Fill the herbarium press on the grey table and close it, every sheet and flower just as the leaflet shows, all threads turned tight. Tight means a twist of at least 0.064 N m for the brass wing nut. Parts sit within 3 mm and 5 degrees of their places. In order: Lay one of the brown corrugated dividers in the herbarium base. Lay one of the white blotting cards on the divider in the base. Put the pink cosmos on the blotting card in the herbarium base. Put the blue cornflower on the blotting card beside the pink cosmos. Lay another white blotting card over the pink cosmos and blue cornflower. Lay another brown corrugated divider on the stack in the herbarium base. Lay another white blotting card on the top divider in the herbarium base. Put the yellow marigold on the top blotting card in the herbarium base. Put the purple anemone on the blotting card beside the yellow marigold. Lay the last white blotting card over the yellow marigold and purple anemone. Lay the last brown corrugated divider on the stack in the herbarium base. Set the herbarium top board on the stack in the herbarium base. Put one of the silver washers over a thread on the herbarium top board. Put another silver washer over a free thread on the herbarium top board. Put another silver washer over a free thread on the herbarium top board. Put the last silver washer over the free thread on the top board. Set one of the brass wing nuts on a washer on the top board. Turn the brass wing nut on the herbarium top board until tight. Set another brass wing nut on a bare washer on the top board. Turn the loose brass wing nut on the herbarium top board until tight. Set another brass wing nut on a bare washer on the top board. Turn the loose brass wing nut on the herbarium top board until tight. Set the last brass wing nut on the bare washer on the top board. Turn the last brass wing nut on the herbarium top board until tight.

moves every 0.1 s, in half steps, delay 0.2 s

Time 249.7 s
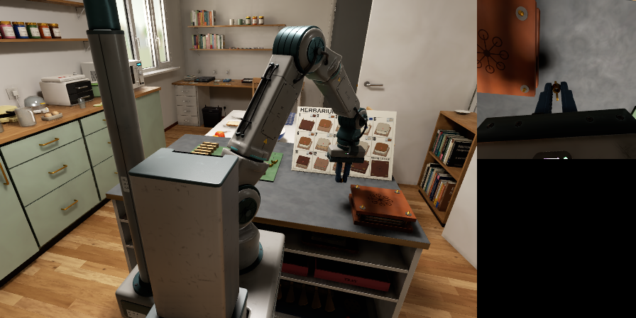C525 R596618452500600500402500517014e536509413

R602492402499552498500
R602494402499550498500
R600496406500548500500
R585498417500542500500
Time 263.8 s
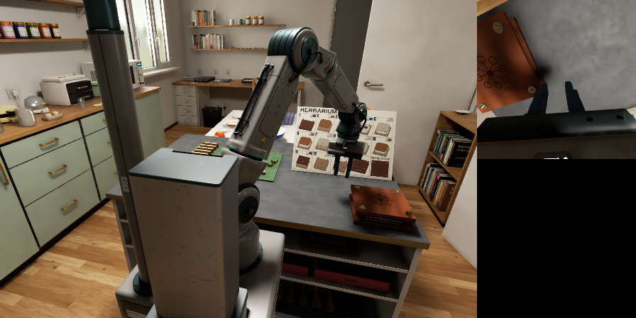C525 R588617466500600499407500536029e532509420

R411520601500398500500
R412520602500402500500
R413520604501408502500
R413518604501414502500
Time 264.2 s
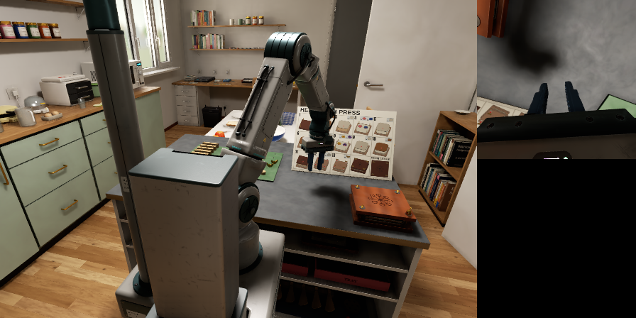C525 R570621487500600499406500466029e530512427

R416516604503422500500
R416516607503430500500
R417514609500440500500
R420514606500446500500
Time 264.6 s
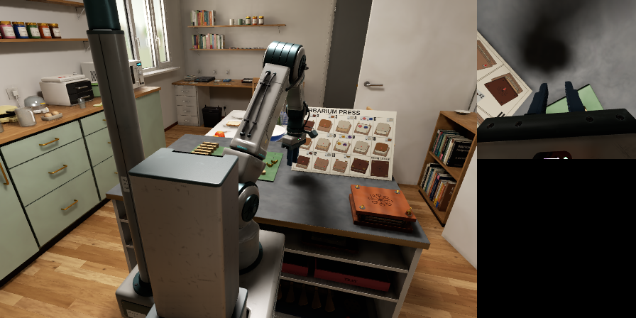C525 R553624509500600500440500420029e530519438

R432512592502456499500
R448508570503466500500
R472504539501482502500
hold
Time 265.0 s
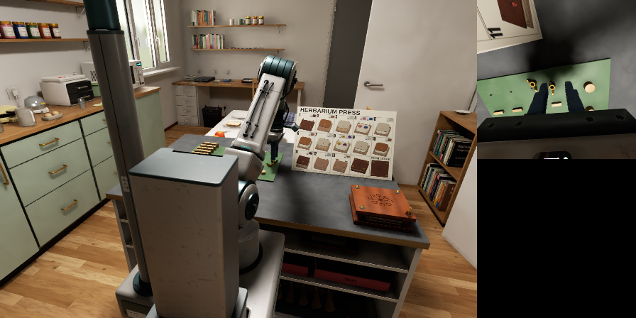C525 R538627528500600500469500405029e527529450

R500500500
hold
hold
hold
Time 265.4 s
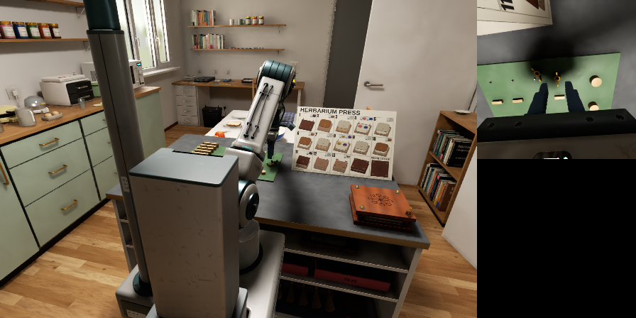C525 R537627530500600500471500404029e527530452

hold
R502500499
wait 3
R499514498500500500496
R499530498
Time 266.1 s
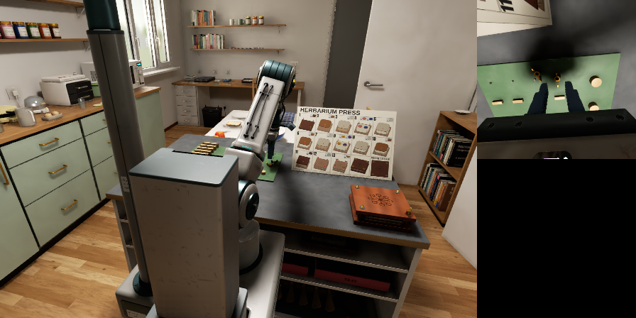C525 R537627530500600500471500404029e527530451

R499544498
R499548498
R499542498
R500532500
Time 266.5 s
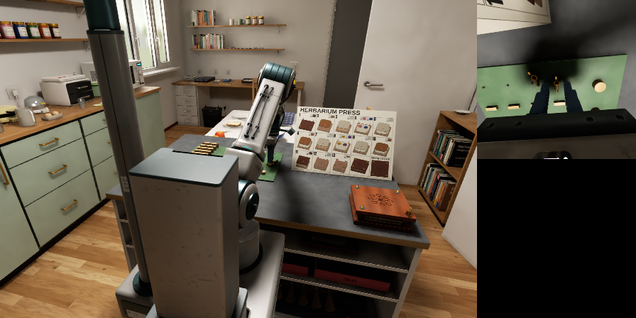C525 R537635529500600500471500404025e528533454

R500516500
hold
hold
R500500500500500500475
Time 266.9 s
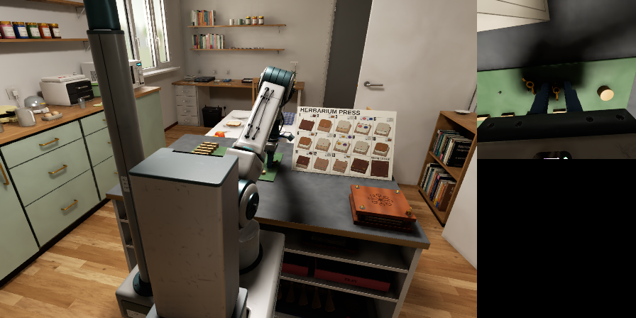C525 R537639529500600500471500404025e528534455

R500500500
hold
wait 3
R500480500
R503462498500502500500
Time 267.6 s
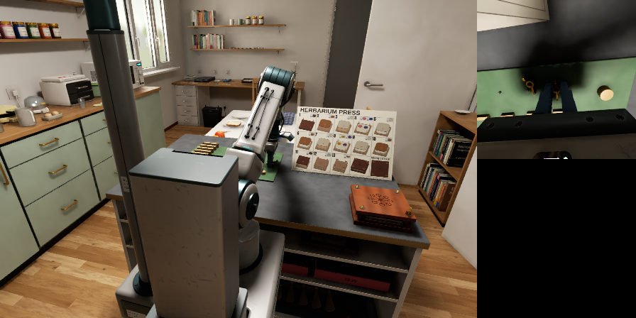C525 R537639529500600500471500404014e528534455

R521450479502512499500
R544452456500526500500
R571460431500540500500
R588468415498552501500
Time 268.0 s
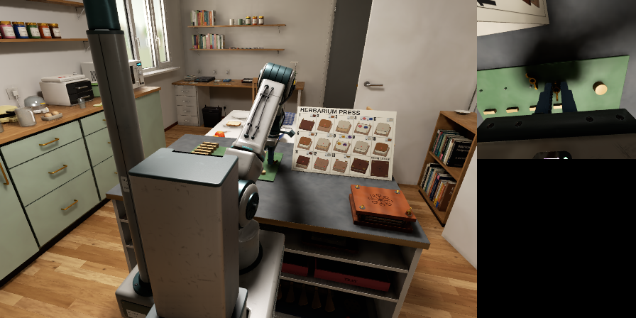C525 R540632527500600500466501406014e528528449

R597474406498562501500
R598474405500568500500
R597472406499572498500
R597472406497574500500
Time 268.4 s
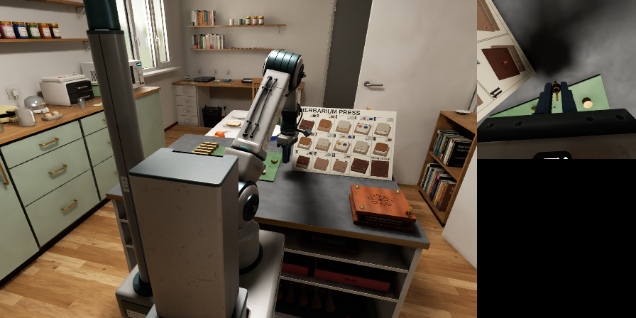C525 R558625509500600500433500426014e532519437

R598472408498574501500
R598476405500574500500
R598478405500574500500
R596482404500572500500
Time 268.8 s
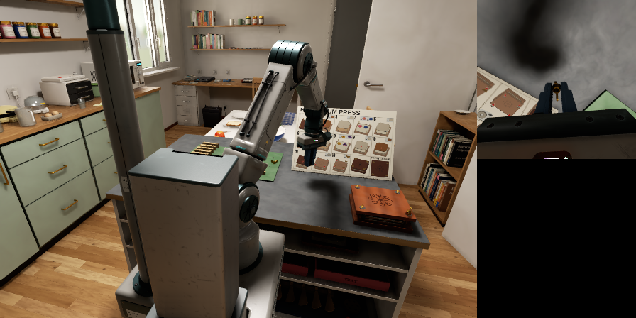C525 R575620492500600500407500463014e534515430

R596488404498568501500
R594496406500562500500
R581500418499552498500
R564502436499540498500
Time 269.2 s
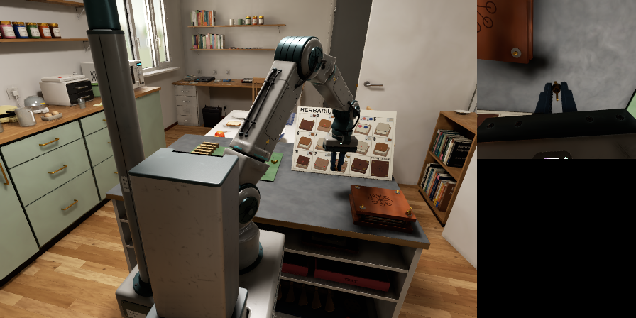C525 R597616470500600500402500520014e539514421

R535502463500522500500
R512502486500508500500
hold
hold
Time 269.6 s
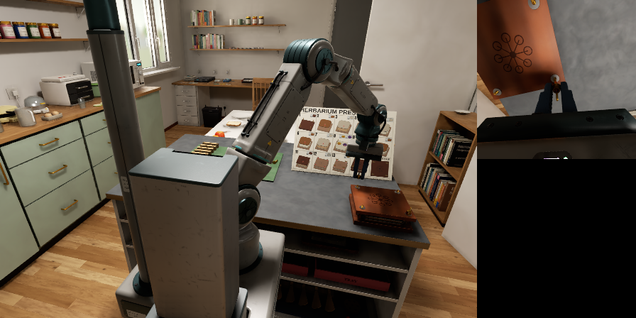C525 R608617459500600500410500543014e542515420

hold
hold
R501510502
R501522502
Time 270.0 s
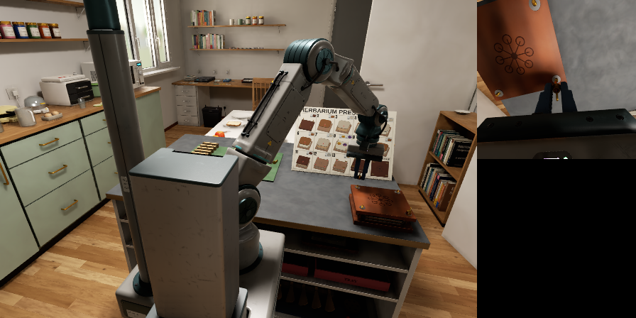C525 R608617459500600500410500543014e542515420

R502528499
R502528499
R500524500
R500518500
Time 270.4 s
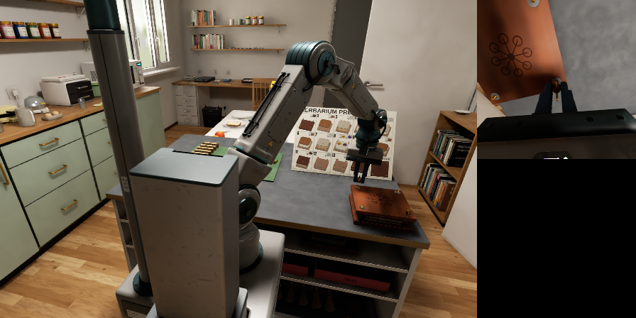C525 R609622459500600500409500543014e544517421

R500512500
R500510500
hold
hold
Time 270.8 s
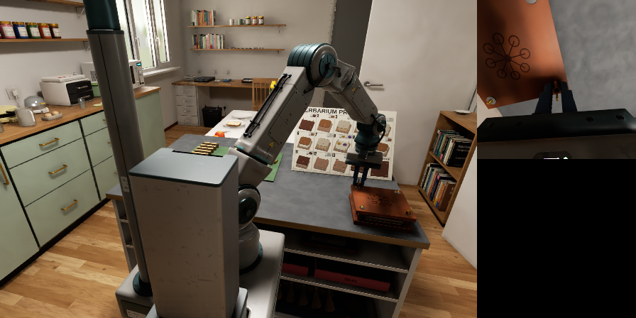C525 R609624459501600500409500542014e545517421

hold
hold
R502502499
hold
R502504499
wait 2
R500500500
hold
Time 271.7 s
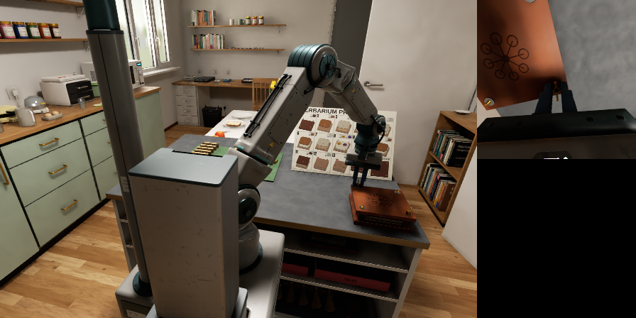C525 R608625459500600500409500543014e545518422

hold
hold
R500500500500500500529
hold
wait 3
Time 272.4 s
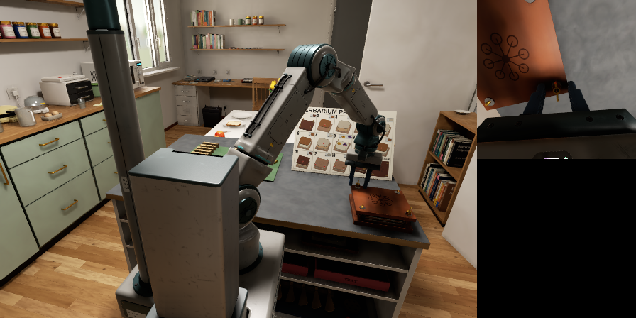C525 R609625459500600500410500543043e545518422

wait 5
R512494506
R526488511
R532490516
R531496514
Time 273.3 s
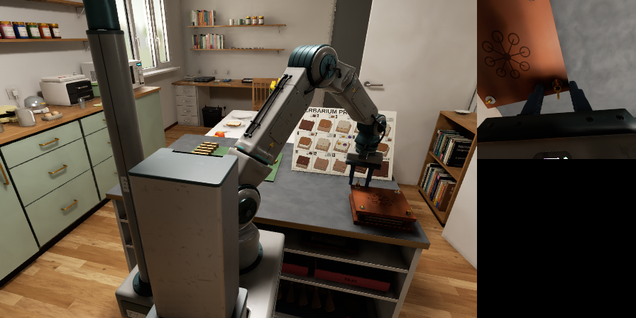C525 R611624460500600500409500543043e546519422

R532500503
R534500489
R527500477
R513500467
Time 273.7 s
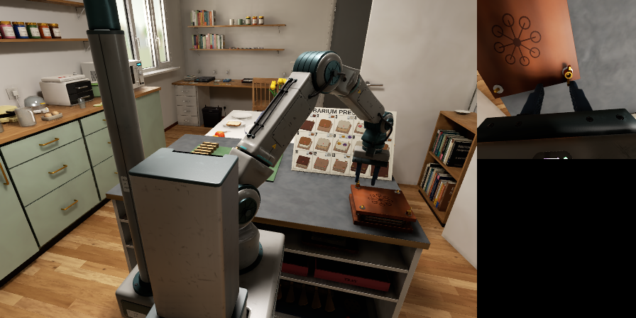C525 R617623461500600500409500542043e549521423

R496500462
R484500459
R476500465
R472500476
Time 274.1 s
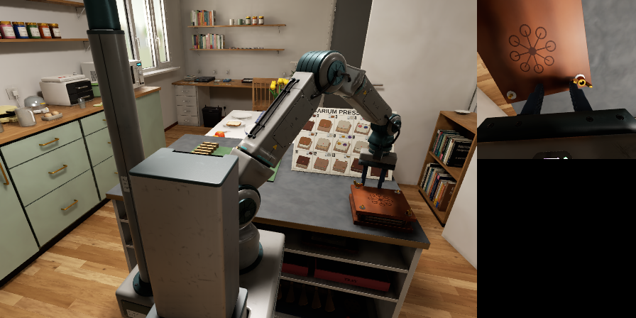C525 R618624454500600500410500543043e550520420

R466500495
R464500512
R472500526
R487500533
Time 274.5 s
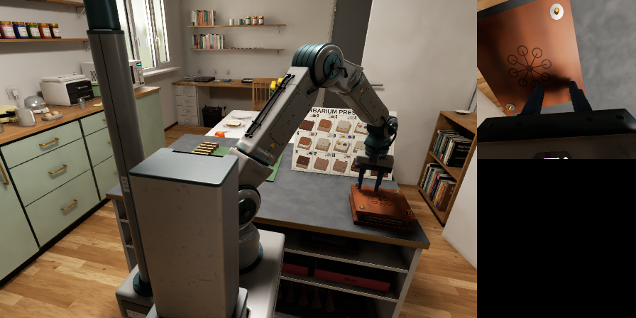C525 R612624452501600500410500543042e546516418

R504500538
R515500539
R524500535
R528500524
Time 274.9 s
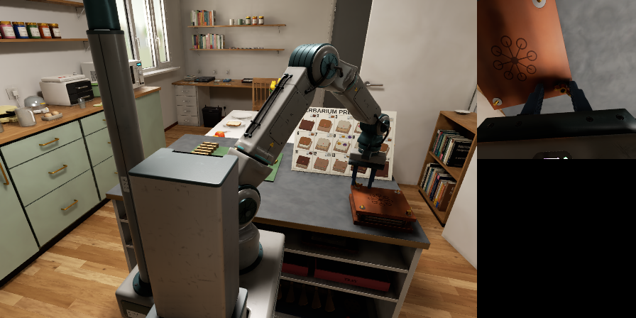C525 R611623459500600500409500543043e546518422

R534500505
R536500488
R526500475
R513500467
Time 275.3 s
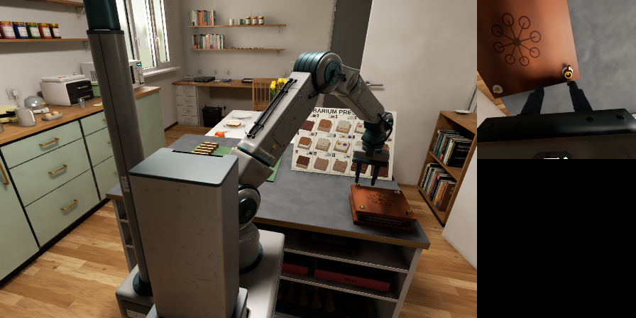C525 R617624461500600500409500542043e550522423

R496500462
R484500459
R478500464
R472500476
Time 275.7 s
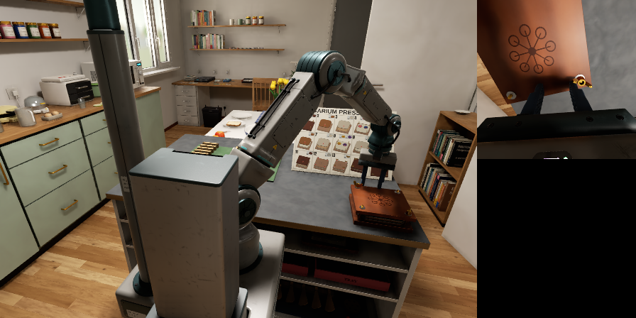C525 R618624454500600500410500543043e550520420

R465500497
R464500512
R474500525
R487500533
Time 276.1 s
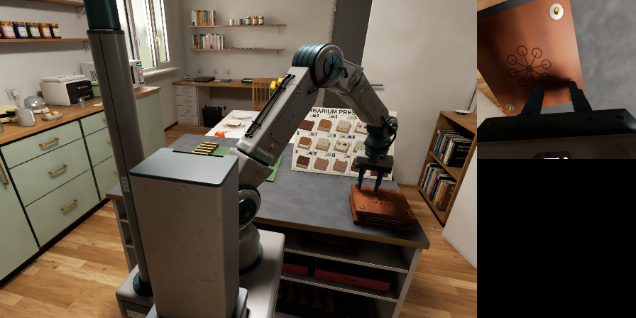C525 R612624452501600500410500543042e546517418

R504500538
R513500540
R524500535
R528500524
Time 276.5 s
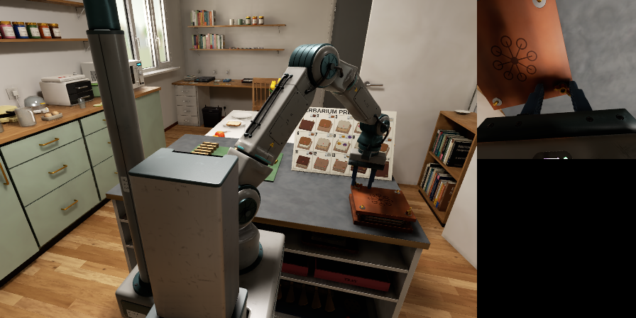C525 R611624459500600500409500542043e546519422

R534500505
R536500488
R526500475
R513500467
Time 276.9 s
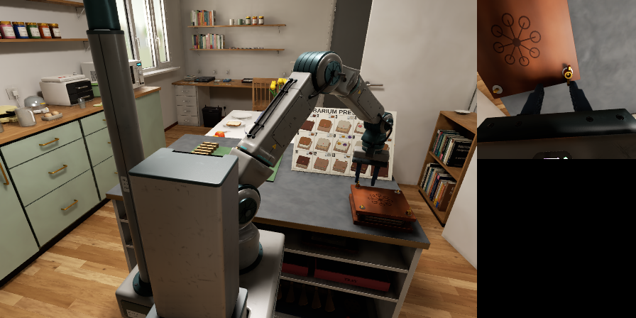C525 R617624461500600500409500542043e550522423

R496500462
R485500461
R478500464
R472500476
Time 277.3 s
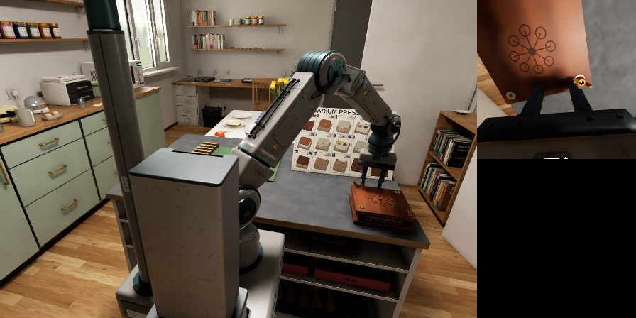C525 R618624454500600500410500543043e550520420

R465500494
R464500512
R472500526
R487500533
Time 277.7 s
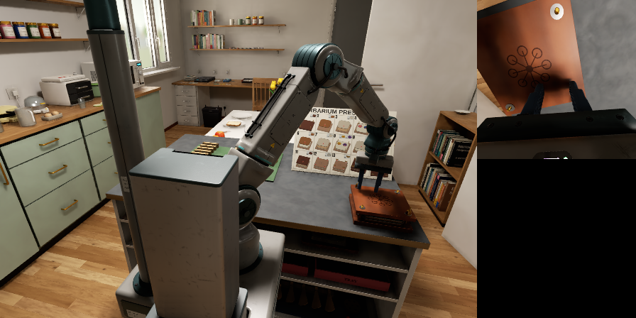C525 R612624452501600500410500543042e546517418

R504500538
R515500539
R524500535
R528500524
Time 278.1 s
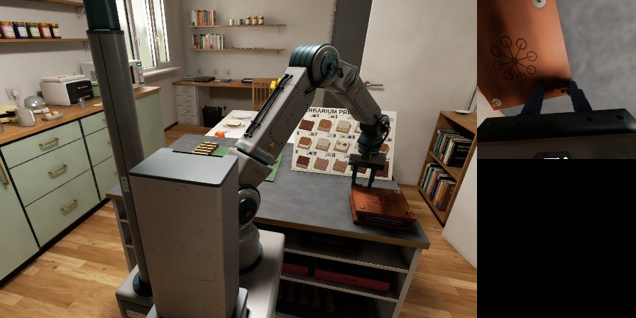C525 R611624459500600500409500542043e547519422

R534500505
R537500489
R526500475
R513500467
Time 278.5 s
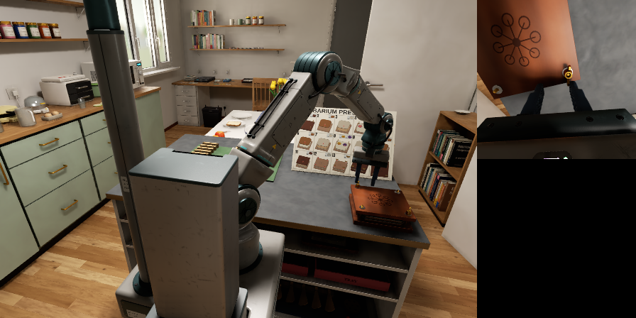C525 R617624461500600500409500542043e551523423

R495500461
R484500459
R478500464
R473498478
